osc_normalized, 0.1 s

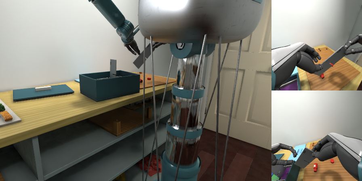R 428 -186 1041, 21 79 -57, 97 -26 0, 0, tips 15 41 124, 24 51 126, 6 53 125. L 438 -67 1011, 3 -72 -70, -100 4 -8, 16, tips 15 -31 124, 24 -62 125, 7 -63 125. Base. Camera -415 565 1068, 78 -57 -27, -59 -81 2

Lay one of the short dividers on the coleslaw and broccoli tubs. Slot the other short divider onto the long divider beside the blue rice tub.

[0.000, 0.000, 0.000, 0.000, 0.000, 0.000, 0.99, 0.000, 0.000, 0.000, 0.000, 0.000, 0.000, 0.000, 0.000, 0.000, 0.008, -0.028, -0.032, 0.000, 0.000, 0.000, 0.70, -0.001, -0.012, 0.000, -0.006, 0.006, 0.000, 0.000, 0.000, 0.000, 0.000, 0.000, 0.000]
